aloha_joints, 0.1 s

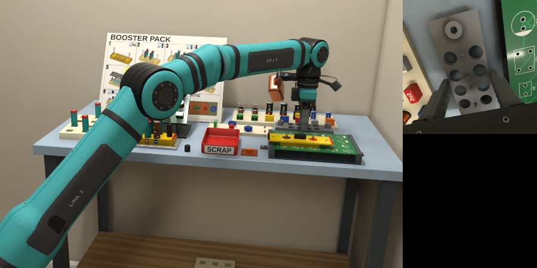R joints 47 40 49 0 90 -136, 724 -710 885, 0 0 -100, -100 3 0, 59. Camera -696 -525 1312, 94 9 -32, 10 -99 3
[0.820, 0.705, 0.853, 0.002, 1.577, -2.365, 0.54]

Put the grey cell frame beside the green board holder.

[0.820, 0.704, 0.864, 0.003, 1.567, -2.365, 0.45]
